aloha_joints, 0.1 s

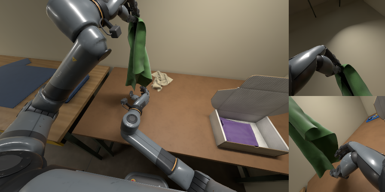R joints 13 -1 -59 93 -63 -72 156, 532 117 193, 81 53 -25, 55 -83 0, 45, tips 17 16 124, 26 77 125, 6 78 125, -15 78 121. L joints 40 49 -14 134 24 -61 44, 580 116 534, 75 -31 -58, -54 21 -81, 0, tips 16 -38 124, 24 -51 125, 6 -51 125, -13 -47 121. Torso joints 713. Base. Head 9 49. Camera 127 12 625, 65 10 -75, 15 -99 0
[0.702, 0.857, -0.237, 2.334, 0.420, -1.057, 0.766, 0.00, 0.016, -0.038, 0.124, 0.024, -0.051, 0.125, 0.006, -0.051, 0.125, -0.013, -0.047, 0.121, 0.231, -0.019, -1.028, 1.624, -1.108, -1.250, 2.724, 0.46, 0.017, 0.016, 0.124, 0.026, 0.077, 0.125, 0.006, 0.078, 0.125, -0.015, 0.078, 0.121, 0.713, 0.000, 0.000, 0.000, 0.151, 0.852]

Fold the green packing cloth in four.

[0.699, 0.856, -0.238, 2.334, 0.417, -1.055, 0.766, 0.00, 0.019, -0.060, 0.116, 0.023, -0.038, 0.119, 0.006, -0.045, 0.121, -0.012, -0.048, 0.121, 0.248, -0.016, -1.031, 1.608, -1.097, -1.254, 2.736, 0.47, 0.017, 0.016, 0.124, 0.026, 0.077, 0.125, 0.006, 0.078, 0.125, -0.015, 0.078, 0.121, 0.714, 0.000, 0.000, 0.000, 0.151, 0.852]
